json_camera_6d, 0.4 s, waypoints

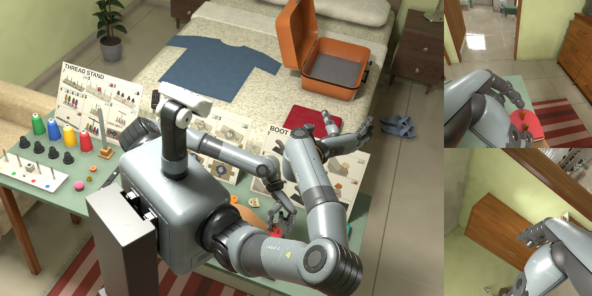R 336 -79 1262, 25 -68 68, 97 23 -13, 96, tips 17 -13 122, 29 106 123, 6 107 125, -18 107 121. L 193 281 1620, -33 94 10, -93 -34 10, 22, tips 17 -20 123, 26 -73 125, 6 -44 73, -13 -40 66. Base. Camera 1498, 6 -73 -69
{"right": {"position": [0.336, -0.079, 1.262], "rotation": [0.068, -0.693, -0.718, 0.965, 0.228, -0.128], "gripper": 0.096, "thumb": [0.017, -0.013, 0.122], "index": [0.029, 0.106, 0.123], "middle": [0.006, 0.107, 0.125], "ring": [-0.018, 0.107, 0.121]}, "left": {"position": [0.193, 0.281, 1.620], "rotation": [-0.126, 0.057, -0.990, -0.934, -0.342, 0.099], "gripper": 0.022, "thumb": [0.017, -0.020, 0.123], "index": [0.026, -0.073, 0.125], "middle": [0.006, -0.044, 0.073], "ring": [-0.013, -0.040, 0.066]}, "base": [0.000, 0.000, 0.000]}

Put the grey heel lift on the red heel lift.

{"right": {"position": [0.336, -0.079, 1.262], "rotation": [0.068, -0.693, -0.718, 0.965, 0.228, -0.128], "gripper": 0.096, "thumb": [0.017, -0.013, 0.122], "index": [0.029, 0.106, 0.124], "middle": [0.006, 0.107, 0.125], "ring": [-0.018, 0.107, 0.121]}, "left": {"position": [0.194, 0.278, 1.617], "rotation": [-0.126, 0.057, -0.990, -0.935, -0.342, 0.099], "gripper": 0.022, "thumb": [0.017, -0.019, 0.123], "index": [0.026, -0.073, 0.125], "middle": [0.006, -0.044, 0.075], "ring": [-0.013, -0.040, 0.066]}, "base": [0.000, 0.000, 0.000]}
